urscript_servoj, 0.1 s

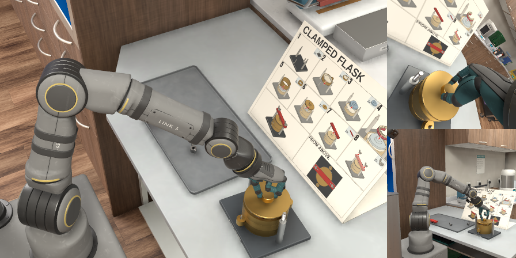R joints 136 -18 113 114 20 23 -2, 498 -143 103, 0 -1 -100, 86 -50 1, 11, tips 13 24 104, 14 56 105, 5 38 52. Torso joints 529. Base. Camera 27 -698 1038, 32 62 -72, 89 -46 0
servoj([2.3743, -0.3168, 1.9725, 1.9811, 0.3491, 0.4038, -0.0390])
rq_move(220)
set_thumb([0.013, 0.024, 0.104])
set_index([0.014, 0.056, 0.105])
set_middle([0.005, 0.038, 0.052])
set_torso([0.529])
set_base([0.000, 0.000, 0.0000])

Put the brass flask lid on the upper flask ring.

servoj([2.3618, -0.3194, 1.9646, 1.9881, 0.3437, 0.3943, -0.0310])
rq_move(255)
set_thumb([0.018, 0.062, 0.083])
set_index([0.020, 0.018, 0.082])
